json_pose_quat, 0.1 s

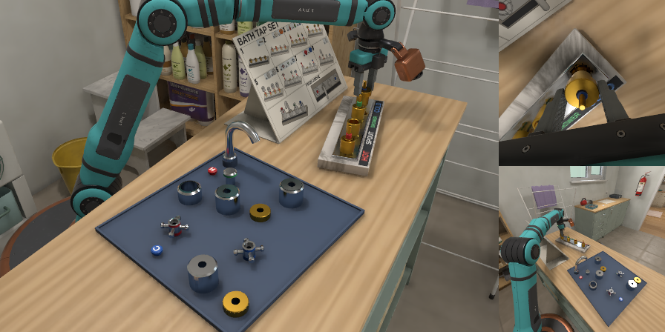R 871 119 83, 0 0 -100, 78 62 0, 44. Base. Camera 567 -1077 652, -2 82 -58, 100 2 -1
{"arm": {"position": [0.871, 0.119, 0.083], "rotation": [0.001, 0.434, 0.901, 0.002], "gripper": 0.044}, "base": [0.000, 0.000, 0.000]}

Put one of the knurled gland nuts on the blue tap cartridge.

{"arm": {"position": [0.871, 0.120, 0.083], "rotation": [0.001, 0.704, 0.710, 0.001], "gripper": 0.034}}
